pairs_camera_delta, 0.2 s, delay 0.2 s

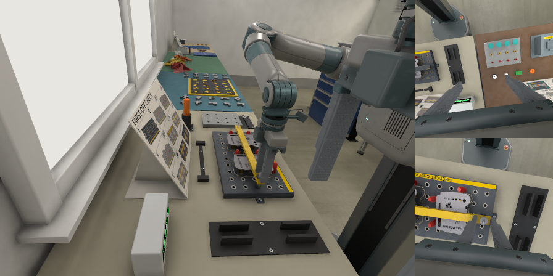R 172 113 690, -6 87 49, 7 49 -87, 40. L 155 79 230, -6 87 49, 7 49 -87, 128. Base. Camera 485, 6 -87 -49

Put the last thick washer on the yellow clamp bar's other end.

R: position x=+6 y=-59 z=+36 | L: position x=+0 y=+0 z=+0 rotation rx=-0.1 ry=+0.0 rz=+0.0 | base forward=+0 left=+0 turn_left=+0.0
